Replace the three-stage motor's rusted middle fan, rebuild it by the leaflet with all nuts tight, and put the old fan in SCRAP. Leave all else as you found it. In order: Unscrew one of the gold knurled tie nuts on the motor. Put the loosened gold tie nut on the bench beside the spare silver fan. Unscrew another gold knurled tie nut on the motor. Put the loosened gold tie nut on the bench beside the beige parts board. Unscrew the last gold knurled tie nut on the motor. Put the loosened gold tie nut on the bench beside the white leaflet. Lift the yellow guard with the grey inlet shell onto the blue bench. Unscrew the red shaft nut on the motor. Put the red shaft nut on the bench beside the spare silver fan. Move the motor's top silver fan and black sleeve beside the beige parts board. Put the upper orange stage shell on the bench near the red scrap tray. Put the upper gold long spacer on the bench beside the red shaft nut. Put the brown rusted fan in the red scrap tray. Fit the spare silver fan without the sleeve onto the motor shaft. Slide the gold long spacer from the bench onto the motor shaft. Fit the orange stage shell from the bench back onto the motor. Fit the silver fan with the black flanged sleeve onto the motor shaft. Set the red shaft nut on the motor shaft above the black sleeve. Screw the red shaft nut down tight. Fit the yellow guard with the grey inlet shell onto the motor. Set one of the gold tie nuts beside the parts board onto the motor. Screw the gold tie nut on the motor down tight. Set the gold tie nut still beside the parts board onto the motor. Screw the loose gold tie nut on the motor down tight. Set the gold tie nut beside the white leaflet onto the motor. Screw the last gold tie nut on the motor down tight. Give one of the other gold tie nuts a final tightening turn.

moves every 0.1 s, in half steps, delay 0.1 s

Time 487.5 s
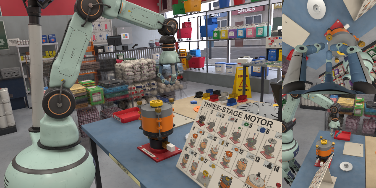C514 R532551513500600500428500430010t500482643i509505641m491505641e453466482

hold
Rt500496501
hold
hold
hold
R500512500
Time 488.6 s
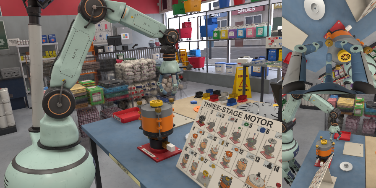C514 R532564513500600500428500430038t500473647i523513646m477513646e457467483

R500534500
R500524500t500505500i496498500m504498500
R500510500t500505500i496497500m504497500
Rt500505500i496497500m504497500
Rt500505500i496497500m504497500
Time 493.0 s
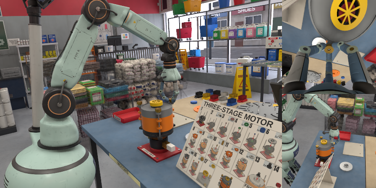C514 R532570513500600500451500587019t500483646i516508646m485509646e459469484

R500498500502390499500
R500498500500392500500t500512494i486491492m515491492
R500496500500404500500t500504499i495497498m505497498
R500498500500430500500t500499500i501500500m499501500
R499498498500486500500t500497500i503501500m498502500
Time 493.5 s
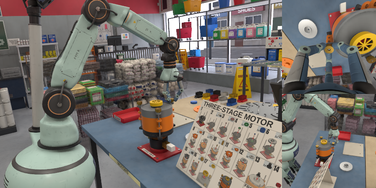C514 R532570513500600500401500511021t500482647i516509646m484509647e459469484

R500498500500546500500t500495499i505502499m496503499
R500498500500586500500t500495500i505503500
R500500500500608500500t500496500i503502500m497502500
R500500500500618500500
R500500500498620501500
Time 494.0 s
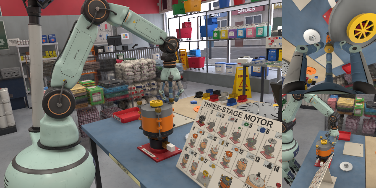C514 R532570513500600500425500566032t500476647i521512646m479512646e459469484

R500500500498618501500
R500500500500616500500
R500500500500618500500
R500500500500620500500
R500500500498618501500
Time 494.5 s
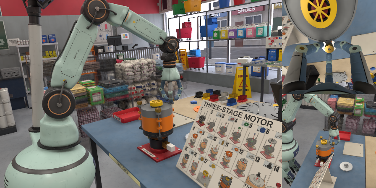C514 R532570513500600500527500596033t500475647i521512646m479512646e459469484

R500500500498620501500
R500500500500620500500
R500500500500618500500
R500498500500618500500
R500500500500620500500
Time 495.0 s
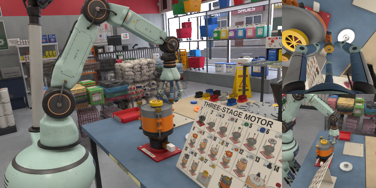C514 R532570513500600500598500518033t500475647i521512646m479513646e459469484

R500500500500620500500
R500500500500618500500
R500500500500618500500
R500500500500618500500
R500498500500618500500
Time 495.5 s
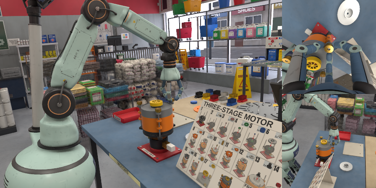C514 R532570513500600500559500419033t500475647i521512646m479513646e459469484

R500498500498618501500
R500500500498620501500
R500500500500618500500t500505500i496498500m504497500
R500500500500600500500
R500500500500570500500t500505500
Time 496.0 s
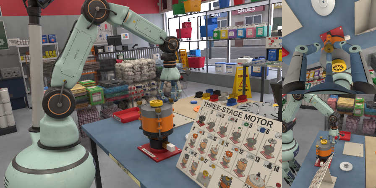C514 R532569513500600501456500410029t500478647i520511646m480512647e459469484

R500500500499512498500t500505500i496498500m504497500
R500500500499454498500t500501500m504498500
R500500500500414500500i496498501m501500500
R500500500500392500500t500504498i497498498m505498497
R500500500500384500500t500511495i489493494m513494493
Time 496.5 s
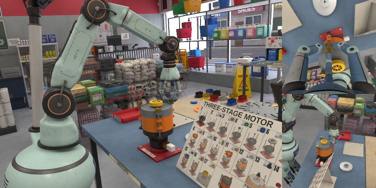C514 R532569513500600500479500402023t500480647i516510647m482509647e459469484

R500500500500380500500t500517492i483489489m520490489
R500500500500382500500t500518492i481488488m521489488
R499498498500382500500t500517492
R500498500500380500500t500516492
R500498500500382500500i482488488m519489489
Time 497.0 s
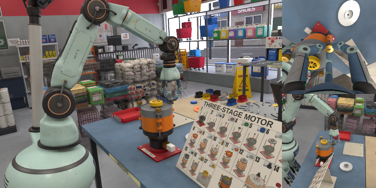C514 R532570513500600500579500438019t500482646i515509646m485509646e459469484

R500498500500382500500
R500498500500380500500
R500498500500380500500
R502498499500380500500
R502498499500380500500
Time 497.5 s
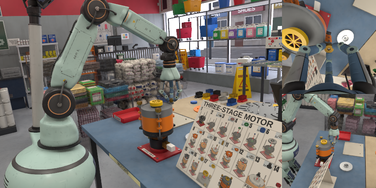C514 R532570513500600500584500554019t500482646i515509646m485509646e459469484

R500498500500382500500
R500498500500382500500
R500498500500382500500
R500498500500382500500
R500498500500384500500
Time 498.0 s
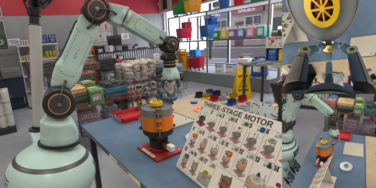C514 R532569513500600500500500600019t500482646i515509646m485509646e459469484

R500498500500380500500
R499498498500382500500
R499498498500382500500
R500498500500386500500t500512494i486490491m514491492
R500498500500402500500t500504499i495496498m505497498
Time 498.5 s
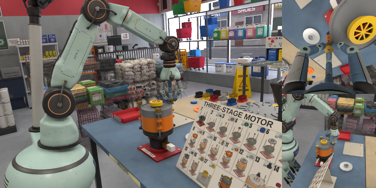C514 R532569513500600500410500543019t500482646i515509646m484509646e459469484

R500498500500424500500t500499500i501500500m499501500
R500500500500458500500t500497500i503501500m498502500
R500500500500486500500t500496500i504502500m497502500
hold
Ri502501500
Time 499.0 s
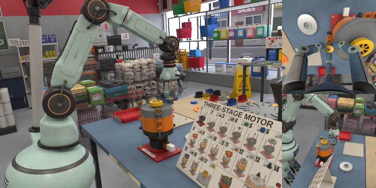C514 R532569513500600500400500498029t500478647i519511646m481511647e459469484

Rt500498500m498501500
Ri501501500
R500502500
hold
Ri501500500
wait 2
R500500500500530500500
R500500500500562500500
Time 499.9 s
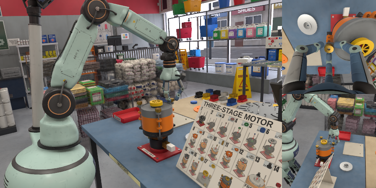C514 R532570513500600500400500501032t500476647i521512646m479512647e459469484

R500500500500590500500
R500500500500608500500
R500500500500618500500
R500500500500618500500
R500500500500618500500
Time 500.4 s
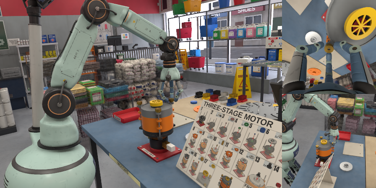C514 R532570513500600500433500574032t500476647i521512646m479512647e459469484

R500500500500616500500
R500500500500620500500
R500500500500620500500
R500500500500620500500
R500500500500618500500
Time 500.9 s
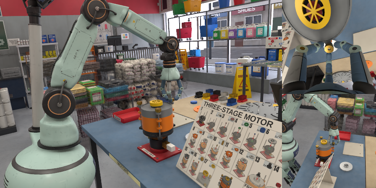C514 R532569513500600500538500593032t500476647i521512646m479512647e459469484

R500500500501618502500
R500500500501618502500
R500500500498618501500
R500500500498620501500
R500500500500620500500
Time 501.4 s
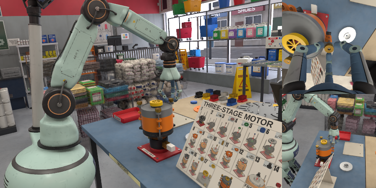C514 R532569513500600500600500507032t500476647i521512646m479512647e459469484

R500500500500620500500
R500500500500620500500
R500500500499618498500
R500500500499618498500
R500500500500620500500
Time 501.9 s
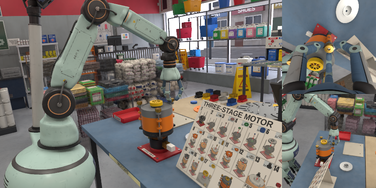C514 R532570513500600500550500413032t500476647i521512646m479512647e459469484

R500500500500620500500
R500500500500614500500t500505500i496498500m504498500
R500500500500600500500
R500500500500570500500t500505500i496498500m504498500
R500500500500512500500t500506500i496498500m505497500
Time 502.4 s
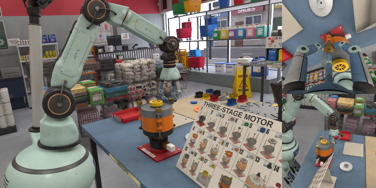C514 R532570513500600500449500414027t500479647i519511646m481511647e459469484

R500500500500454500500t500501500i496498500
R500500500500414500500i498499500m500500499
R500500500500392500500t500507496i493495496m509496495
R500500500500384500500t500514493i486491492m516492491
R500500500500380500500t500519491i481487488m522489488
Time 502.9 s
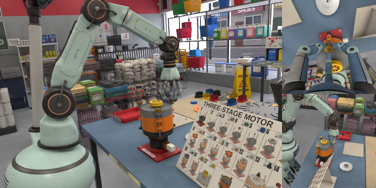C514 R532570513500600500502500400021t500481647i516510647m483509646e459469484

R500500500500382500500
R500500500500380500500t500517492
R502500499500382500500
R502498499500382500500m520489488
R500498500501382502500
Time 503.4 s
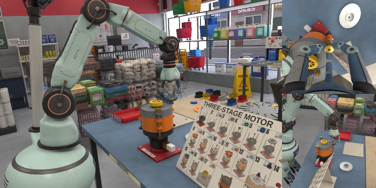C514 R532570513500600500585500448019t500483646i515509646m485509646e459469484

R500500500501380502500
R500500500500382500500
R500500500502380499500
R500500500502382499500
R500498500500380500500
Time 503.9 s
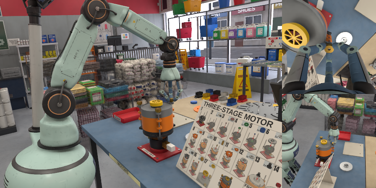C514 R532570513500600500577500563019t500483646i516509646m485509646e459469483

R500500500500384500500
R500500500500382500500
R500498500500380500500
R500500500500382500500
R500500500500382500500
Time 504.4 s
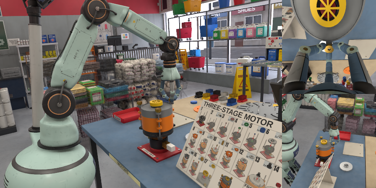C514 R532569513500600500488500599019t500483646i516509646m485509646e459469484

R500498500500380500500
R500500500502382499500
R499500498502382499500t500512494i485490491m514491492
R499498498500400500500t500504499i495497498m505497498
R500500500500430500500t500499500i501500500m499501500
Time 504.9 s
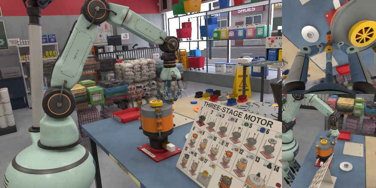C514 R532569513500600500403500525020t500482646i515509646m484509646e459469484

R500500500500488500500t500497500i503501500m498502500
R500500500500546500500t500495500i505502500m497503500
R500500500500586500500t500495500i505502500m496503500
R500500500500608500500i503502500
R500500500500618500500m498501500
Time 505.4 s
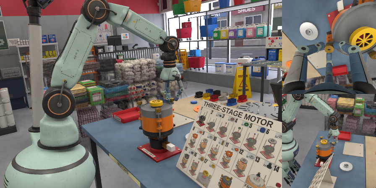C514 R532569513500600500412500548031t500477647i520512646m480512647e459469484

R500500500498618501500
R500500500498618501500
R500500500500620500500
R500500500500620500500
R500500500500620500500
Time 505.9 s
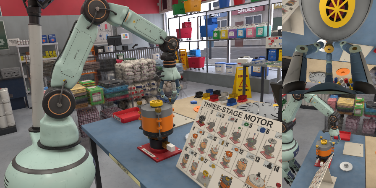C514 R532569513500600500505500600033t500476647i521512646m479513647e459469484

R500500500500618500500
R500500500500618500500
R500500500500620500500
R500500500500618500500
R500500500500620500500
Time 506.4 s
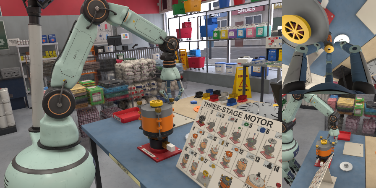C514 R532569513500600500587500549033t500476647i521512646m479512647e459469484

R500500500500620500500
R500500500500618500500
R500500500501618502500
R500500500500616500500
R500500500500620500500
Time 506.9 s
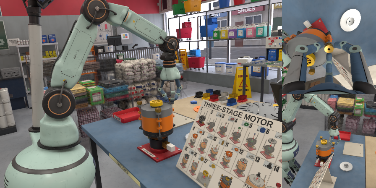C514 R532569513500600500583500444033t500476647i521512646m479512647e459469484

R500500500500618500500
R500500500500620500500
R500500500500618500500
R500500500500616500500t500506500i496497500m504497500
R500500500498600501500
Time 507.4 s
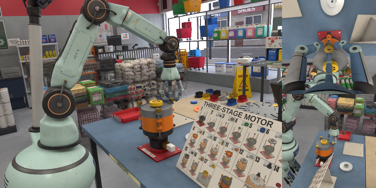C514 R532569513500600500485500401033t500476647i521512646m479512647e459469484

R500500500498578501500t500506500m504497500
R500500500500542500500t500501500i496498500m504497500
Ri496498500m505498500
R500500500500502500500t500502499i499500500m501500500
Rt500509496i493496496m508496496
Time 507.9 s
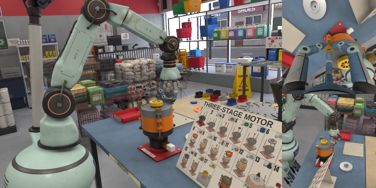C514 R532569513500600500433500425023t500480647i517509647m483509647e459469484

Rt500515493i486492491m515491491
R500500500500494500500t500518491i480489488m520488487
R499500498500470500500t500517492
R499498498500440500500
R500498500500410500500i482489489
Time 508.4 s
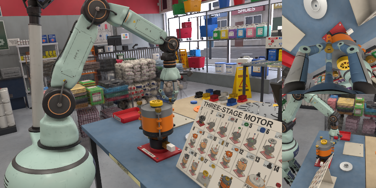C514 R532570513500600500440500420019t500482646i515509646m484509646e459469484

R500498500502390499500
R499498498502384499500
R499498498500382500500
R500498500500382500500
R500498500500382500500
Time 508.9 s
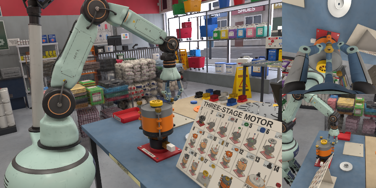C514 R532569513500600500544500410019t500483646i515509646m485509646e459469484

R499498498500380500500
R500498500500382500500
R502498499500382500500
R502498499500382500500
R500498500500382500500
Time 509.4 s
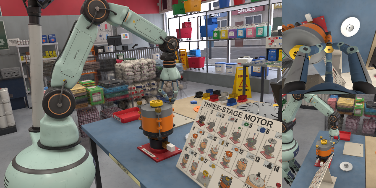C514 R532569513500600500600500500019t500483646i515509646m485509646e459469484

R500498500500380500500
R500498500501382502500
R500498500501382502500
R500498500502382499500
R500498500502382499500t500516492i482488489
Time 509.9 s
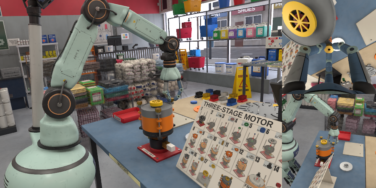C514 R532569513499600500552500585019t500483646i515509646m484509646e459469484

R500498500500382500500
R500498500500380500500
R500498500500382500500
R500498500500382500500
R500498500502382499500
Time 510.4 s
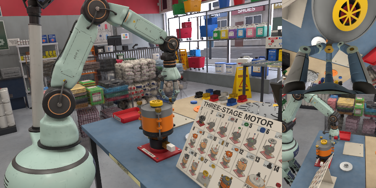C514 R532569513500600500437500578019t500483646i515509646m485509646e459469484

R500498500502386499500t500512494i486491492m515492492
R500498500500400500500t500504499i495497498m505497498
R500500500500428500500t500499500i501500500m499500500
R500500500500488500500t500497500i503501500m497501500
R500500500500546500500t500495500i504502500m496502500
